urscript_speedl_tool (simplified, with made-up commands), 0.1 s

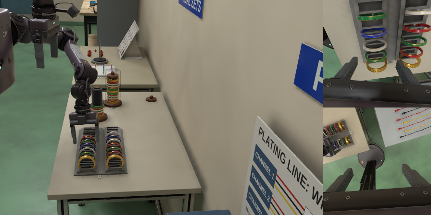R -324 310 1074, 0 100 0, -6 0 -100, 110. L -279 747 1382, 12 97 -22, 99 -12 -1, 86. Base. Camera 858, 2 39 92, 100 -5 0

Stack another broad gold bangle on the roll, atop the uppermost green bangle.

right: speedl(in_tool([0.000, 0.000, 0.000, 0.00, 0.00, 0.00]), a=5)
right: rq_move(0)
left: speedl(in_tool([-0.117, 0.012, 0.122, 0.15, -0.42, -0.42]), a=5)
left: rq_move(56)
set_base([0.000, 0.000, 0.00])
